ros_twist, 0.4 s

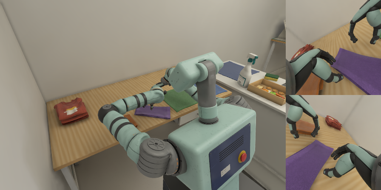R 618 -152 864, -14 20 -97, 72 69 4, 41, tips 13 12 104, 18 66 105, 3 66 105. L 554 -40 865, 12 -22 -97, -94 -32 -5, 41, tips 12 -12 104, 17 -66 105, 3 -66 105. Base. Camera -162 439 1523, 71 -44 -55, -55 -83 -4

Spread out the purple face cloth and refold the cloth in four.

right_twist: {linear: {x: 0.005, y: 0.034, z: -0.022}, angular: {x: 0.04, y: 0.01, z: 0.39}}
right_gripper: {position: 0.042}
right_thumb: {thumb_x: 0.000, thumb_y: 0.000, thumb_z: 0.000}
right_index: {index_x: 0.000, index_y: 0.000, index_z: 0.000}
right_middle: {middle_x: 0.000, middle_y: 0.000, middle_z: 0.000}
left_twist: {linear: {x: -0.020, y: -0.038, z: -0.022}, angular: {x: -0.02, y: -0.02, z: 0.30}}
left_gripper: {position: 0.042}
left_thumb: {thumb_x: 0.000, thumb_y: 0.000, thumb_z: 0.000}
left_index: {index_x: 0.000, index_y: 0.000, index_z: 0.000}
left_middle: {middle_x: 0.000, middle_y: 0.000, middle_z: 0.000}
cmd_vel: {linear: {x: 0.000, y: 0.000}, angular: {z: 0.000}}
